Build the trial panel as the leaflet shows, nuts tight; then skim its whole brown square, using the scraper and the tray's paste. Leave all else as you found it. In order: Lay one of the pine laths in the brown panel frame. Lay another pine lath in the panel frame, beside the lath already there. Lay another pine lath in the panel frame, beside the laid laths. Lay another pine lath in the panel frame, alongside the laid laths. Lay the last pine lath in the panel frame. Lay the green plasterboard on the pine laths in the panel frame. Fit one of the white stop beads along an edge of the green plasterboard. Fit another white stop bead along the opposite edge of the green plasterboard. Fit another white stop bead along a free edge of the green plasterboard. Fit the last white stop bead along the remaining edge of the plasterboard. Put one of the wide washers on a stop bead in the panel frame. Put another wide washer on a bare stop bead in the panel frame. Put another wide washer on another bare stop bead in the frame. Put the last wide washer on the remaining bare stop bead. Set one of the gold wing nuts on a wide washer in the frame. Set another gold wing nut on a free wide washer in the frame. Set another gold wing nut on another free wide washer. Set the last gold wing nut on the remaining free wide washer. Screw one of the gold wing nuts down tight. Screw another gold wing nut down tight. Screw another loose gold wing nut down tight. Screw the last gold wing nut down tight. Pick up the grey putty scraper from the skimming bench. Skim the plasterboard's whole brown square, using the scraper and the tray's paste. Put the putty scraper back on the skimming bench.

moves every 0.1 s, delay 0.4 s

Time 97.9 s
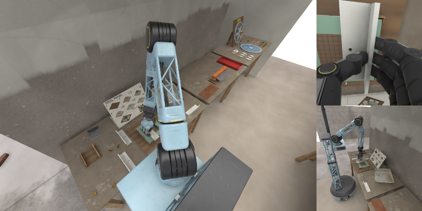C550 R478731383489599489429484431000t500488675i530510677m500508678r470507678e501548389 E457550

R529514541
R519522528
R509521514
R502512505
R500504500
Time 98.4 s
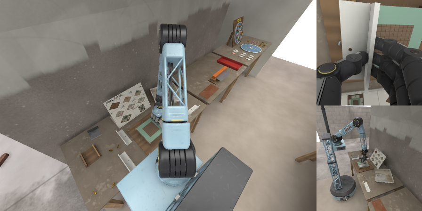C550 R496734409487598487429481432000t500488675i530510677m500508678r470507678e511553393 E457550

R499501499
hold
hold
R499502498499498503500
R499505498498496505500e524509504
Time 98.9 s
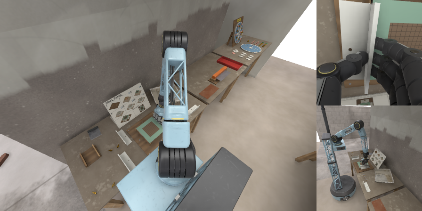C550 R498740413487598488429482432000t500488675i530510677m500508678r470507678e514558397 E457550

R500507499e522510504
R500507500
R499508500500500501500
R500509500499500502500t500517492r500490495
R501508501
